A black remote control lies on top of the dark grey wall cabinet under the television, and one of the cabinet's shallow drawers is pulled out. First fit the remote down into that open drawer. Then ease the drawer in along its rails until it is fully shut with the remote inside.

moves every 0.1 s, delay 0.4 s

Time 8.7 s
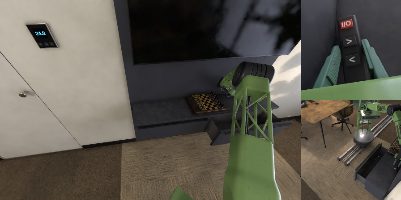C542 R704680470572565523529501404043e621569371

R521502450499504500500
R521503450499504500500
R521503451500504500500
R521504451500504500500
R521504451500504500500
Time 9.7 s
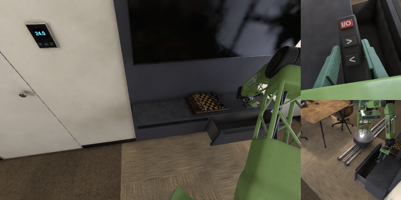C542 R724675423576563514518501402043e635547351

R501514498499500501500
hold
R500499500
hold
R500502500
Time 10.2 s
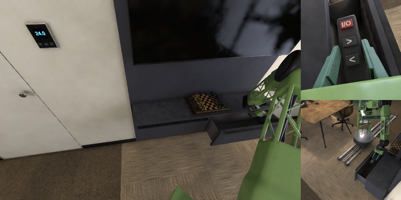C542 R729686409575565510514500401043e643550348

R500512499
R500525499
R500536499
R500539500
R500541500
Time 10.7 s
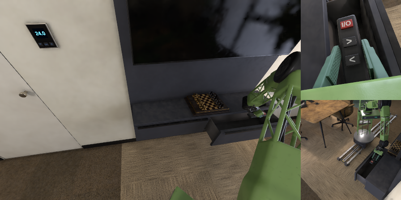C542 R729688409575566511514500401043e644551348

R500542500
R499541501
R499541501
R499541501
R500541501
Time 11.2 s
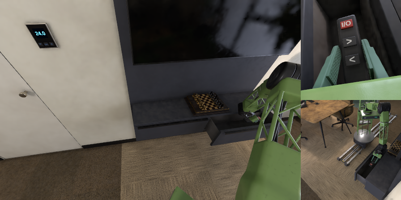C542 R729706409575566510514500401043e648565354

R500540502
R500537502
R500529501
R500521500
R499514500
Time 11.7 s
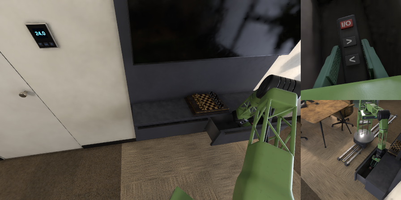C542 R729728409575566510514500401043e651584359

R500510500
R500504500
hold
hold
R500500500500500500514
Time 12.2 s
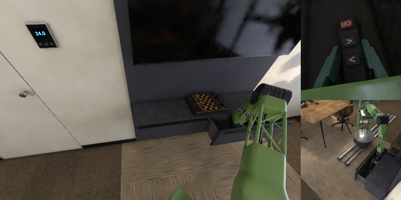C542 R729743410575566510514500401043e653597362

hold
hold
hold
R500498500
R500487500
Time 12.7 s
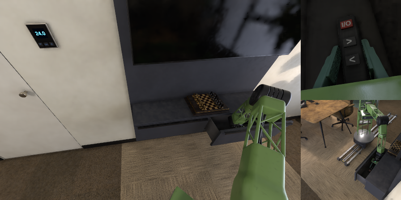C542 R729744410575566511514500401045e653598362

R500472500
R500458499
R500451497
R500447497
R500446498
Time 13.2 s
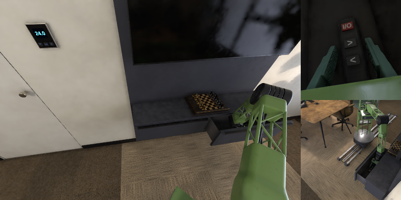C542 R729740410575566511514500401057e653596362

R500447499
R501447499
R502448496500500499500
R503450490500499499540
R507458480498495497540
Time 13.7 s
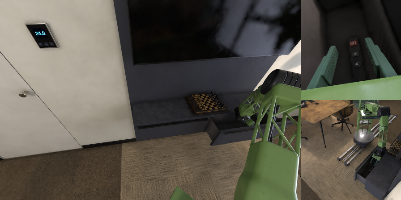C542 R729713409575565511514500401057e649573356

R511468469496491495540
R514482459495488495539
R516491453494487496500
R517497452494488497500
R516499453495488498500
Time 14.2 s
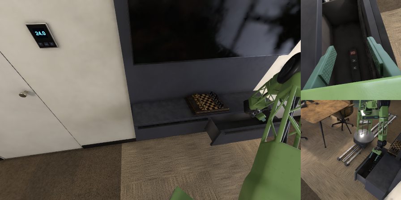C542 R731688402576563514519498402072e646551347

R515502453496488499500
R514507455497488500500
R510521466497488501500
R506533478497487502500
R502540492498488502500
